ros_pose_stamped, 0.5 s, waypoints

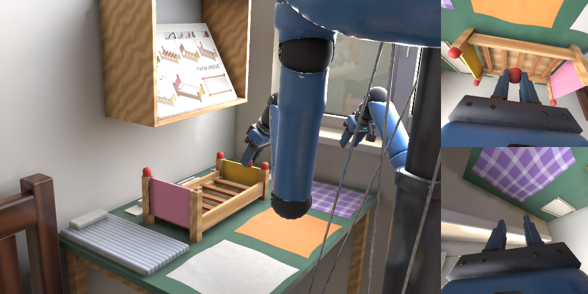R 483 -274 953, 57 -8 -82, 13 99 0, 38. L 459 140 942, 43 22 -88, -47 88 -1, 25. Base. Camera -739 779 1399, 87 -39 -29, -41 -91 2
right_pose: {position: {x: 0.4832, y: -0.2738, z: 0.9525}, orientation: {x: 0.064, y: 0.951, z: -0.020, w: 0.301}}
right_gripper: {position: 0.0376}
left_pose: {position: {x: 0.4592, y: 0.1397, z: 0.9417}, orientation: {x: -0.236, y: 0.939, z: 0.055, w: 0.243}}
left_gripper: {position: 0.0249}
base: {forward: 0.0000, left: 0.0000, turn_left: 0.000}

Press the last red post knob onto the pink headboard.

right_pose: {position: {x: 0.4832, y: -0.2736, z: 0.9528}, orientation: {x: 0.064, y: 0.951, z: -0.020, w: 0.301}}
left_pose: {position: {x: 0.3958, y: 0.3090, z: 0.9525}, orientation: {x: -0.329, y: 0.911, z: 0.083, w: 0.234}}
left_gripper: {position: 0.0000}
base: {forward: -0.0001, left: 0.0000, turn_left: 0.000}
